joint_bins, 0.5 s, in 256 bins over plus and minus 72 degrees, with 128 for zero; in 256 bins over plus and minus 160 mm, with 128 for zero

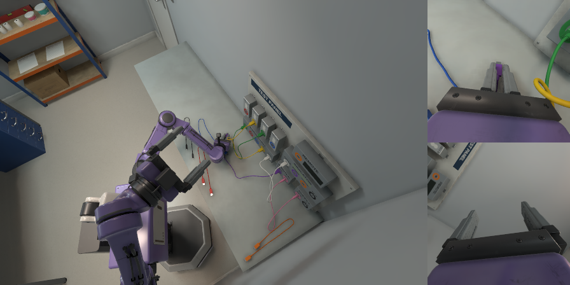R joints 157 1 104 31 89 82 -148, 404 61 785, 71 69 -16, -43 60 68, 94. L joints 111 68 44 114 -5 111 87, 504 490 18, 36 79 -49, 91 -41 0, 15. Torso joints 688. Base. Camera 482 -165 1235, -5 46 -89, 99 -12 -12

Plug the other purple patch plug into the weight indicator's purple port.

128 128 128 128 128 128 128 255 128 128 128 128 128 128 128 0 128 128 128 128
